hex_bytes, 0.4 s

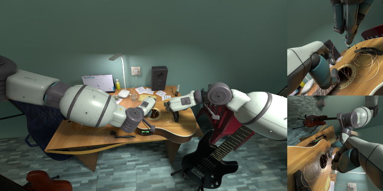R 143 440 419, -25 76 60, -96 -10 -27, 0, tips 21 50 154, 27 63 155, 9 56 78. L 51 507 462, 21 87 45, -36 50 -79, 4, tips 24 -41 133, 27 -76 135, 9 -55 92. Base. Head -6 40. Camera 636, 0 64 76, 100 0 0

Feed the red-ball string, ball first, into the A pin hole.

8956CA8B783E71D6C4FFF80080080080080080080080080085D7B582F800800800F81800800800800800800800800800800800800800800
